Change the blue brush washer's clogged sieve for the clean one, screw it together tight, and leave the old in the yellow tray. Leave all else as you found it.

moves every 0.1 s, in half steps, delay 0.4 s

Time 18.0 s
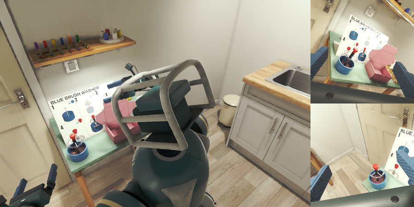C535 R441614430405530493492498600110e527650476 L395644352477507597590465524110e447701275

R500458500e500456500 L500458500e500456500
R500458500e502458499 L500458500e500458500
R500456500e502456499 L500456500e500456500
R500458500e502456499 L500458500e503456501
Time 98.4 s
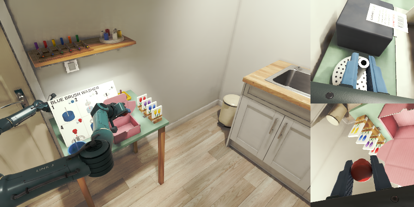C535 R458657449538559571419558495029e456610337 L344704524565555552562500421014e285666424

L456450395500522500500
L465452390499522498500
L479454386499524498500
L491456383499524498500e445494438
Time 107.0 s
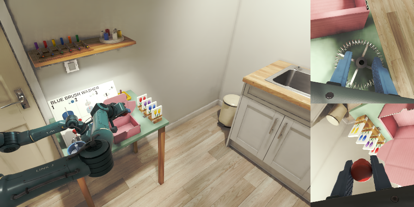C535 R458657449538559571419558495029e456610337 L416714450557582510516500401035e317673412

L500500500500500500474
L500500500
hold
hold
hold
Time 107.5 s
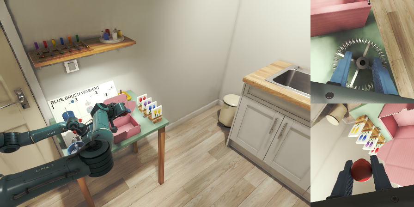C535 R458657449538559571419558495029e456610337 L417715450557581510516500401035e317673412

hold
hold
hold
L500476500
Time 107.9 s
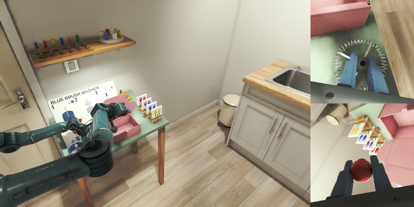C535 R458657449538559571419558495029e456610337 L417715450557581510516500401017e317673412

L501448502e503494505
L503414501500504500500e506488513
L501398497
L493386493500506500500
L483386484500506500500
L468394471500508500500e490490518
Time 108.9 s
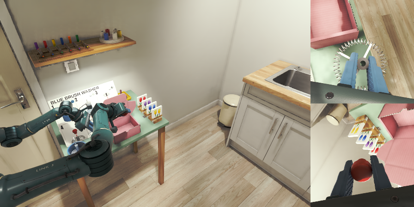C535 R458657449538559571419558495029e456610337 L413682446558581507511501401017e317669418

L411496428500508500500e429532473
L416512432498506501500e426530468
L427518439498506501500
L446520456
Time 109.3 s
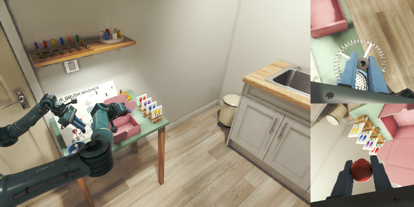C535 R458657449538559571419558495029e456610337 L398671433558581504506501400017e307671418

L465518470498504501500
L482510486
hold
hold
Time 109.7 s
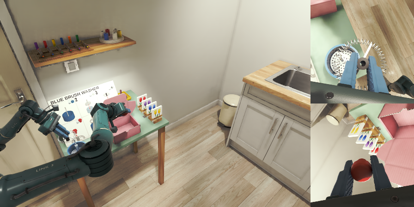C535 R458657449538559571419558495029e456610337 L383674421558581502502500400017e293676412

hold
L509502518
L517502539
L525500555
L525500560e524488520
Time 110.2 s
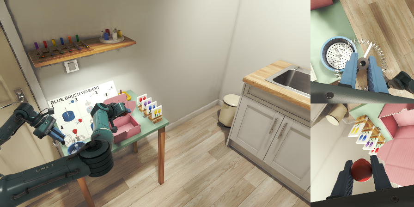C535 R458657449538559571419558495029e456610337 L381675419558582500501500400017e290677411

L521498548
L514500534
L508504516
L501510506
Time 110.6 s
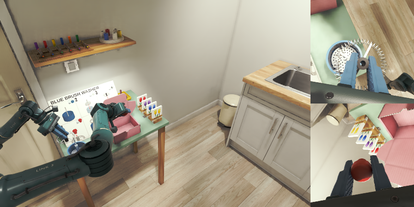C535 R458657449538559571419558495029e456610337 L384675428557582500501500400017e294674415

L500512500
L500514500
L500514500
L500516500
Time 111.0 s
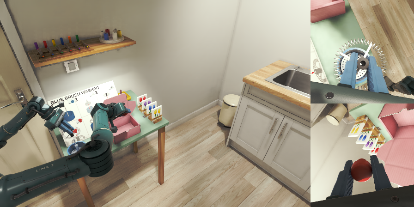C535 R458657449538559571419558495029e456610337 L387676434558582500501500400017e295674416

hold
hold
hold
L498524501
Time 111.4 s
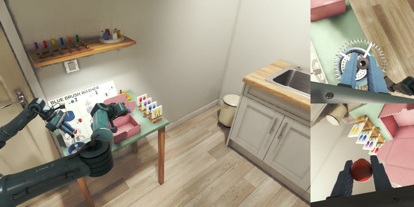C535 R458657449538559571419558495029e456610337 L387679434558582500501500400017e294674415

L498546501
L497556499
L499550498e485514476
L499542498
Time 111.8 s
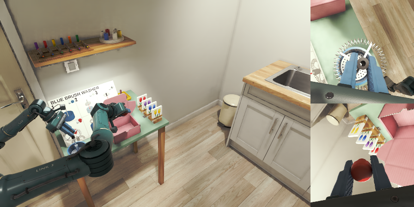C535 R458657449538559571419558495029e456610337 L387680434558582500501500400017e293675415

L500530500
L498516501
hold
hold
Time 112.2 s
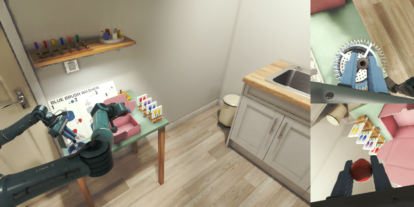C535 R458657449538559571419558495029e456610337 L387691434558581500501500400017e290677410

L500500500500500500517
hold
hold
hold
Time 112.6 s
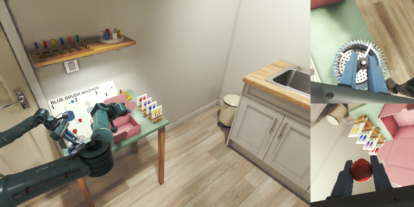C535 R458657449538559571419558495029e456610337 L387694434558581500501500400017e290677410

L496498500
L476486499
L455476500502500499507
L442480505503494493500
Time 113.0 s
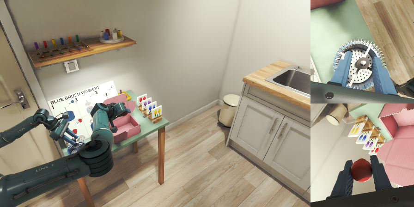C535 R458657449538559571419558495029e456610337 L387694434558581500501500400034e290677410

L442496513503490486518
L446512515503486482500
L453524515503486479520e430504440
L461534510505484478500
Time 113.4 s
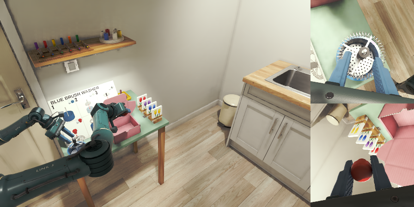C535 R458657449538559571419558495029e456610337 L379690434559580502502501400041e282677409

L471540502504482476521
L481546493506480475500
R497500499 L490550485506482475521
R489504497491496501500 L502550477505482478500
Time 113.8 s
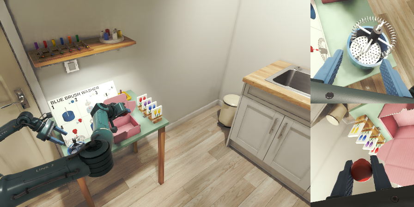C535 R458657449538559571419558495029e456610337 L369694437570571510513502401069e267677398

R472512496482494504500 L514546473505482478517
R437522494472498512500 L527544471503484479500
R404534489468502520500 L536538475504486481500
R386536484464504522500 L541528491503490486500
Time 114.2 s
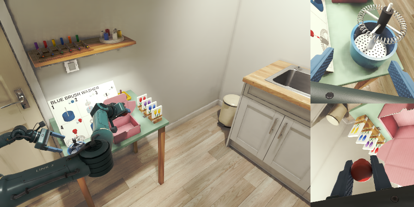C535 R457658448537561570419558493029e456609338 L367704434579557522526502403099e261679381

R382534481465504524500 L544520503
R382532481467504523500 L545514512501498497500
R384532480468506520500 L542512514
R380530478468506520500 L537510515
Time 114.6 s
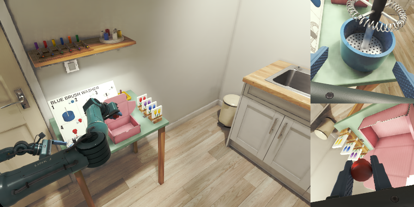C535 R440664446529578555413545482029e451607346 L374712430583545532535500406110e267682369

R382528477468506520500 L531508512
R383530474468504520500 L520504506
R385530475468506520500 L509502504500500500488
R398530476471506518500
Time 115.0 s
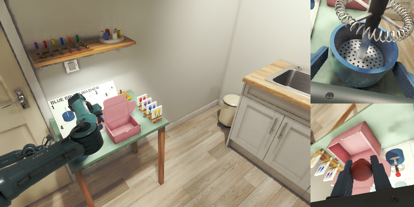C535 R416670441519592534406527477029e442608357 L383714433584544533536500407110e276685371

R414530478472504515500
R443530484479504511500
R466526491486502508500
R486516497494502506500
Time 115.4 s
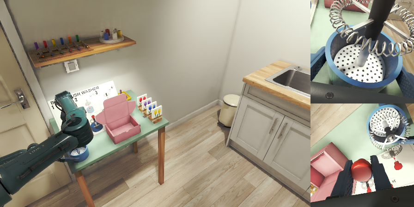C535 R392676436506599512403509477029e430612367 L386715434584544533536500407108e278685372

hold
R500500500500500500500
hold
R500502500
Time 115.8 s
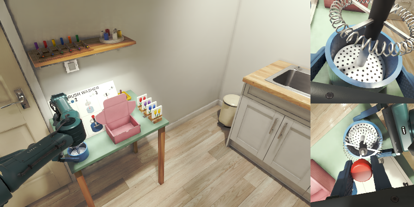C535 R384681434500600500402500478029e424616370 L386715434584544533536500407108e278685372

R501510502
R501520502
R501522502
R498520501
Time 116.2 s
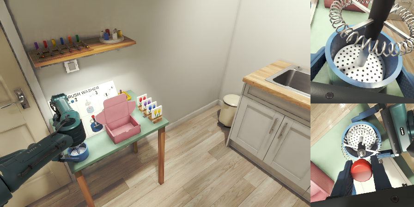C535 R384681433500600500402500478029e424616370 L386715434584544533536500407108e278685372

R500518500
R500516500
R501516502
R500516500
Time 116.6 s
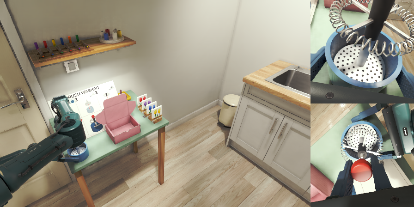C535 R384685434500600500402500478029e424618370 L386715434584544533536500407108e278685372

R500516500
R500514500
R500510500
hold
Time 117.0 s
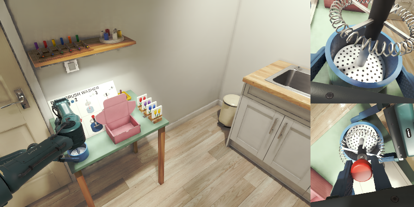C535 R384689434500600500402500478029e423620370 L386715434584544533536500407108e278685372

hold
hold
R500504500
R500510500500508500500
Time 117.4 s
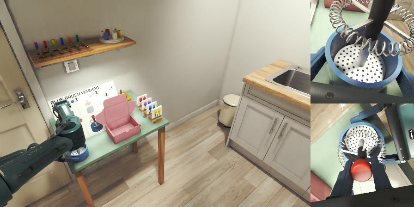C535 R384691434500600500402500478029e423621370 L386715434584544533536500407108e278685372

R501510502498548501500
R503504501498590501500
R502504499498614501500
R502504499498620501500
R502504499498620501500
R501504497498620501500
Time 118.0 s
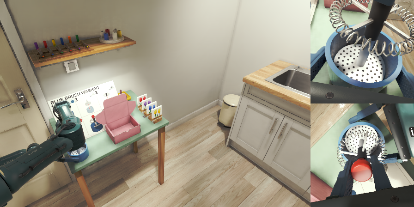C535 R384692434500600500400500500029e422622370 L386715434584544533536500407108e278685372

R501504497498620501500
R501504497500620500500
R499504498500620500500
R499504498498620501500
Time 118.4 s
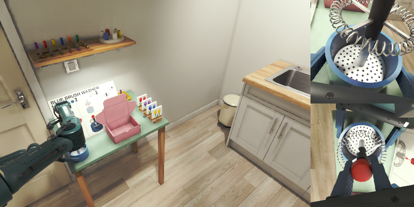C535 R384692434500600500433500575029e423622370 L386715434584544533536500407108e278685372

R499504498498620501500
R497504499498620501500
R497504499498620501500e500516496
R497504499498620501500
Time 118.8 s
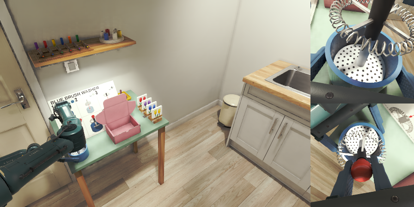C535 R385692433500600500512500599029e423623370 L386715434584544533536500407108e278685372

R498504501499620503500
R498504501499620503500
R498504501499620503500
R498504501499620503500
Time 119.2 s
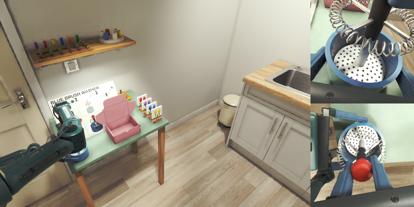C535 R384692433501600500583499556029e423625369 L386715434584544533536500407108e278685372

R499504503499620503500
R499504503499622503500
R499504503499620503500
R500504504500620500500
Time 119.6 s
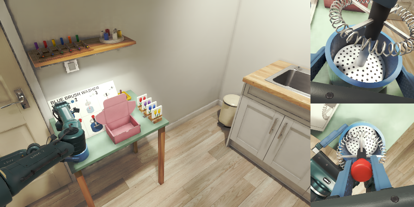C535 R384692433501600500597499475029e423626369 L386715434584544533536500407108e278685372

R502504503500620500500
R502504503500614500500
R503504501500572500500
R503504501500530500500
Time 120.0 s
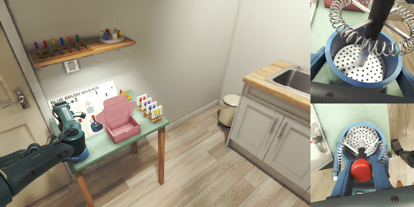C535 R383692433500600500545500411029e422628369 L386715434584544533536500407108e278685372

hold
hold
R500500500
hold
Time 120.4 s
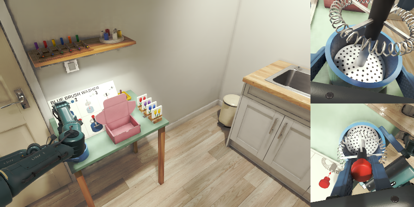C535 R383692433500600500483500401029e422629369 L386715434584544533536500407108e278685372

hold
hold
R500500500500500500510
hold
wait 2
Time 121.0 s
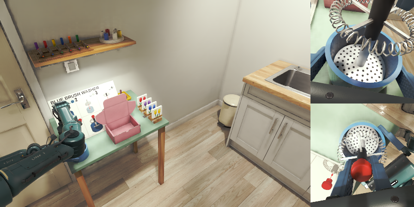C535 R383692433500600500482500402029e422629369 L386715434584544533536500407108e278685372

R500500500500496500500
R503500501500460500500
R506500499500412500500
R506500499500382500500
R502502499500374500500
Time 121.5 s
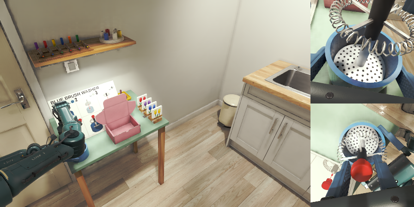C535 R383692433500600500482500402039e422629369 L386715434584544533536500407108e278685372

R500500500500374500500
R498500501503376501500
R500500500503374501500
R500500500502374499500
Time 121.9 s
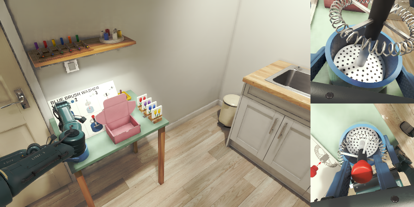C535 R384692433500600500544500410039e423627369 L386715434584544533536500407108e278685372

R501500502500374500500
R501500502500374500500
R500500500502376499500
R500500500502374499500
